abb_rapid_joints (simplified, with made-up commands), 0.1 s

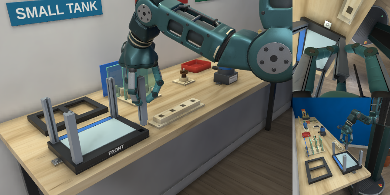R joints -7 -8 122 -12 -76 -164, 389 15 963, 0 0 -100, -98 18 0, 16, tips 0 -15 150, 15 9 150, -14 8 150. Torso joints 828. Base. Camera -63 489 1238, 62 -68 -38, -75 -66 -6
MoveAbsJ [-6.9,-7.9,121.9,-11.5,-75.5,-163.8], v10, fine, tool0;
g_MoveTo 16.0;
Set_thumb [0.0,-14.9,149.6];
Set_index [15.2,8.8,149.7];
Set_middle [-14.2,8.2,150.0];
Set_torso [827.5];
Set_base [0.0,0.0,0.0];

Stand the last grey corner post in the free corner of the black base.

MoveAbsJ [-8.3,-8.0,120.9,-10.6,-74.1,-165.1], v100, fine, tool0;
g_MoveTo 1.4;
Set_thumb [0.0,-9.2,146.5];
Set_index [1.2,3.8,142.7];
Set_middle [-0.2,3.2,142.9];
Set_base [-0.2,0.0,0.0];
